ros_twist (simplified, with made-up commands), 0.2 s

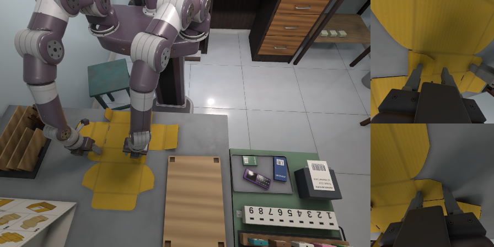R 521 -230 15, 0 8 -100, 5 -100 -8, 51. L 514 -34 29, 2 -36 -93, 5 -93 36, 50. Base. Camera 730 231 799, -45 -6 -89, -10 99 -1

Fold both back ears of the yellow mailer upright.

right_twist: {linear: {x: 0.002, y: 0.014, z: -0.001}, angular: {x: 0.00, y: 0.00, z: 0.00}}
right_gripper: {position: 0.050}
left_twist: {linear: {x: -0.001, y: -0.002, z: 0.000}, angular: {x: 0.00, y: 0.00, z: 0.00}}
left_gripper: {position: 0.050}
cmd_vel: {linear: {x: 0.000, y: -0.001}, angular: {z: -0.01}}
